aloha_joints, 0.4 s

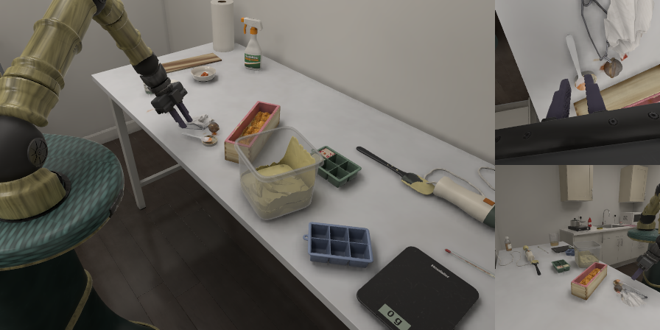R joints -90 60 -6 88 -38 39 145, 201 548 67, 47 -2 -88, 41 89 19, 22. Torso joints 780. Camera 523 -446 709, -9 77 -63, 99 12 0
[-1.567, 1.040, -0.099, 1.530, -0.667, 0.685, 2.536, 0.20, 0.780]

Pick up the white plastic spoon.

[-1.564, 1.078, -0.101, 1.497, -0.660, 0.668, 2.547, 0.20, 0.780]
